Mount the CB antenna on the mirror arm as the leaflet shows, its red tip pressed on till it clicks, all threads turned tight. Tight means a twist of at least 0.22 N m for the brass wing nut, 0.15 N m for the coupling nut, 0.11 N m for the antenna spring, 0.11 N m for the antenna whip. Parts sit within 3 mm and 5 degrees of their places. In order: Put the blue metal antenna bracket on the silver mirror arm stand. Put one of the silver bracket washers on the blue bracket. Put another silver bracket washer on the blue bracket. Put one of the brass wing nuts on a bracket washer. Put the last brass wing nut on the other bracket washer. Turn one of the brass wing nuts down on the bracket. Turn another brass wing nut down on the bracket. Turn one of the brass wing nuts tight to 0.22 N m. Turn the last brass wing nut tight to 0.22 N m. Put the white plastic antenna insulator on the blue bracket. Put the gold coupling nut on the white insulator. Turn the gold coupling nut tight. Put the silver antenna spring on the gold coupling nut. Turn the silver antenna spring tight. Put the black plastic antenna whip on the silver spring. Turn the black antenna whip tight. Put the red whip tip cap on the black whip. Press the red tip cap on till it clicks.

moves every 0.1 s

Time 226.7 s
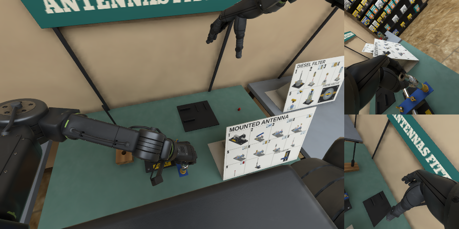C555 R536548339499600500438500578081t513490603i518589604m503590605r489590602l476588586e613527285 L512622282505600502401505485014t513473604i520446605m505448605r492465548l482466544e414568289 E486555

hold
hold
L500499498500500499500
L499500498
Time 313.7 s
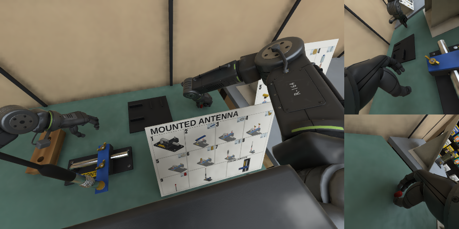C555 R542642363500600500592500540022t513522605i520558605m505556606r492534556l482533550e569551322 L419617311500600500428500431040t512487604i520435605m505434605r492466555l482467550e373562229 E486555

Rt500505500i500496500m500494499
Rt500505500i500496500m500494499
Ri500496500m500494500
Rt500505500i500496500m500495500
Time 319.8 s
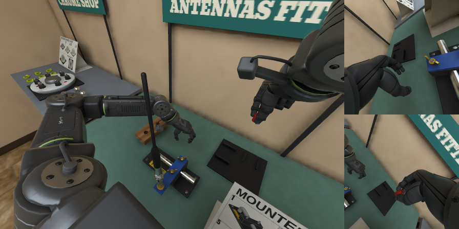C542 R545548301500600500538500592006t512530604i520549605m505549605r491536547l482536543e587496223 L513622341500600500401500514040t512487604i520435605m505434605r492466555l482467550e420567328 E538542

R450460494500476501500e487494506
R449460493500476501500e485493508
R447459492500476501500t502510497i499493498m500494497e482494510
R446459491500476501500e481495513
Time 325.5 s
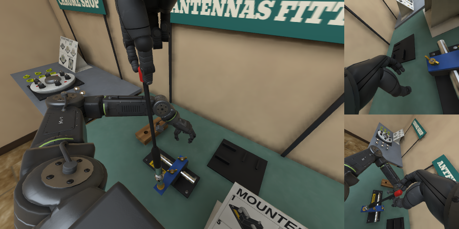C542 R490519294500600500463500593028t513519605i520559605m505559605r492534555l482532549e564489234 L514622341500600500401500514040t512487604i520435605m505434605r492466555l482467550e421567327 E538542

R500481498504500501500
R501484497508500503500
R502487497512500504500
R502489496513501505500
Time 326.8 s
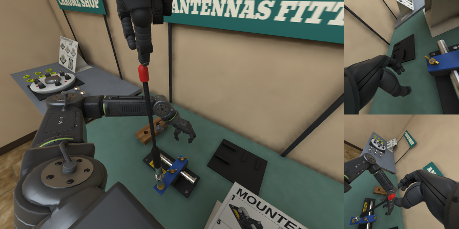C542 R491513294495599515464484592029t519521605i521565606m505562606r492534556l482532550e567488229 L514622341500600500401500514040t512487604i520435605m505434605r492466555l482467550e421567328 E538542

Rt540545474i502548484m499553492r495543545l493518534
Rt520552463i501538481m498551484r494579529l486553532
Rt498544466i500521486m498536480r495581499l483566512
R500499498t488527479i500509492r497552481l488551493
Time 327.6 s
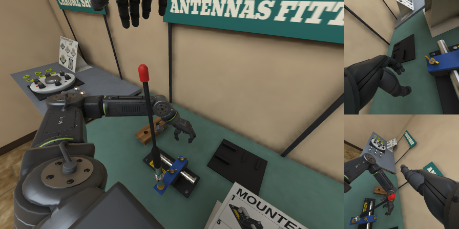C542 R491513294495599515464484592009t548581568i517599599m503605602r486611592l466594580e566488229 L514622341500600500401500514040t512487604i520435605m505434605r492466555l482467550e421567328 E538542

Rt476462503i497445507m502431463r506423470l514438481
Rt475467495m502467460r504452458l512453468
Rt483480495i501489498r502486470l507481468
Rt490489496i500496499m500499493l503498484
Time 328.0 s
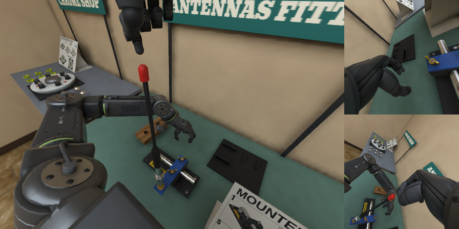C542 R491513294495599515464484592000t522542570i514546606m505537565r491534561l480533557e566488229 L514622341500600500401500514040t512487604i520435605m505434605r492466555l482467550e421567328 E538542

Rt496496499r500500495
R501502499t498497499i500495499r500500496l501500497
R501506499
R501509499500501501500
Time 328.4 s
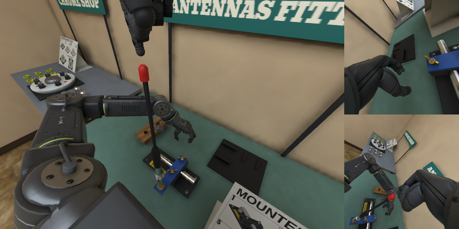C542 R491513295495599515464484592000t518538568i514541605m505537563r491533556l481533550e567488229 L514622341500600500401500514040t512487604i520435605m505434605r492466555l482467550e421567328 E538542

R501510499
R500509498
R500507498500500500500
R500507498
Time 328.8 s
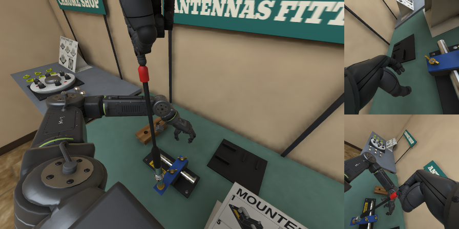C542 R491516295494599515464484592000t518537568i515539604m505537563r491533556l481533550e567488230 L514622341500600500401500514040t512487604i520435605m505434605r492466555l482467550e421567328 E538542

R500508498e499499499
R500508498i500502501
R500508498
R500506498
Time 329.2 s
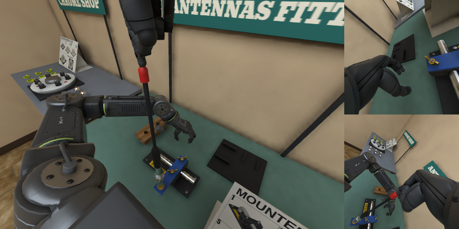C542 R491517295493599515464483592000t518537568i514541605m505537563r491533556l481533550e567488229 L514622342500600500401500514040t512487604i520435605m505434605r492466555l482467550e421567328 E538542

R500503499i500499500
R500497500
R500489499
R500485498
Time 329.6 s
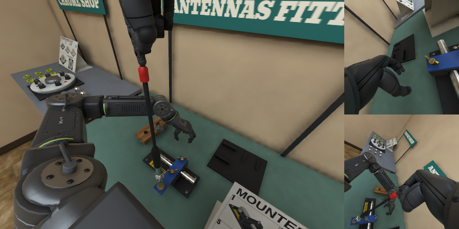C542 R491516295494599515464484592000t518537568i514540605m505537563r491533556l481533550e567488229 L514622342500600500401500514040t512487604i520435605m505434605r492466555l482467550e421567327 E538542

R501487497
hold
hold
hold
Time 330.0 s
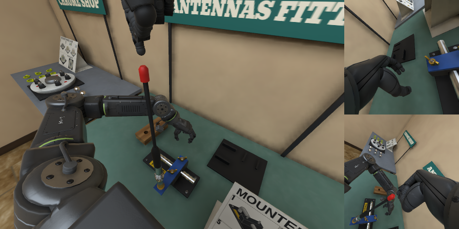C542 R491513295494599515464484592000t518537568i515540604m505537563r491533556l481533550e567488229 L514622341500600500401500514040t512487604i520435605m505434605r492466555l482467550e421567328 E538542

R500499499
R501497497 L500497499
R508489491 L500486499
R517480484 L501474499
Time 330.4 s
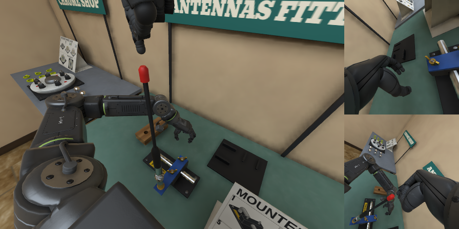C542 R491512294494599514464484592000t518537568i515540604m505537563r491533556l481533550e567488229 L514621341500600500401500514040t512487604i520435605m505434605r492466555l482467550e421567327 E538542

R528477476 L501463498500501500500
R536479470e528502475 L501460498
R540483467 L501470498
R539486468
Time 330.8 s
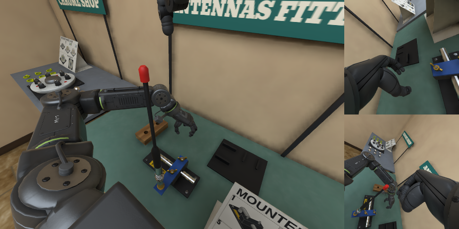C542 R502505286494599515464484592000t518537568i515540604m505537563r491533556l481533550e575488222 L514610342500600500401500515040t512487604i520435605m505434605r492466555l482467550e420564328 E538542

R527490476 L500494498
hold
R505498494
hold
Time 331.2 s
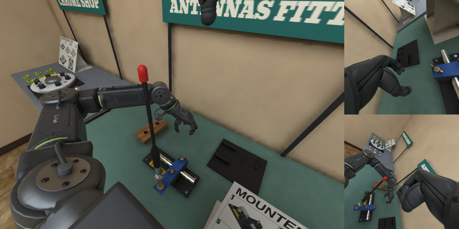C542 R508503281494599515464484592000t518537568i515540604m505537563r491533556l481533550e580490217 L514608342500600500401500515040t512487604i520435605m505434605r492466555l482467550e419564328 E538542

hold
hold
hold
hold
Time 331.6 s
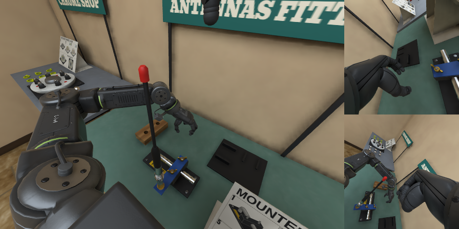C542 R509503281494599515464484592000t518537568i515540604m505537563r491533556l481533550e581490217 L514608341500600500401500515040t512487604i520435605m505434605r492466555l482467550e420564328 E538542

L502499498
R500499498
L502499498
hold
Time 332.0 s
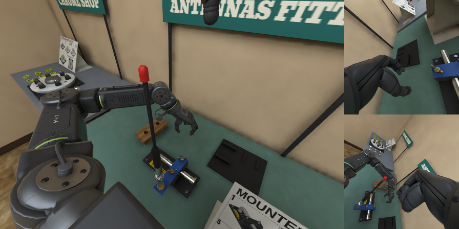C542 R509502281494599514464484592000t518537568i515540604m505537563r491533556l481533550e581490217 L514608341500600500401500515040t512487604i520435605m505434605r492466555l482467550e420564328 E538542

hold
hold
hold
L500499499
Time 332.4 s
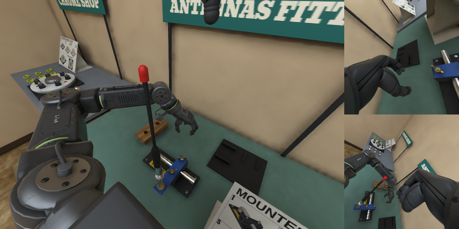C542 R509502281494599515464484592000t518537568i515540604m505537563r491533556l481533550e581490217 L514608341500600500401500515040t512487604i520435605m505434605r492466555l482467550e420564328 E538542

hold
hold
hold
hold
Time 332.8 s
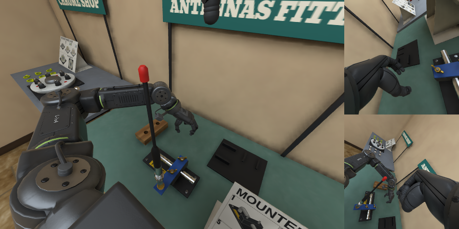C542 R509502281494599515464484592000t518537568i515540604m505537563r491533556l481533550e581490217 L514608341500600500401500515040t512487604i520435605m505434605r492466555l482467550e420564328 E538542

done
